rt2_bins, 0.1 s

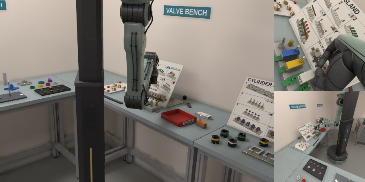R 227 458 121, 1 3 -100, 31 95 3, 0, tips 22 43 128, 25 65 131, 8 53 76, -13 51 68. Base. Camera -63 -1244 666, 12 94 -31, 99 -12 3

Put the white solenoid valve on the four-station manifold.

0 126 129 121 128 128 132 254 128 128 128 128 128 128 128 128 128 128 128 128 128 128 128
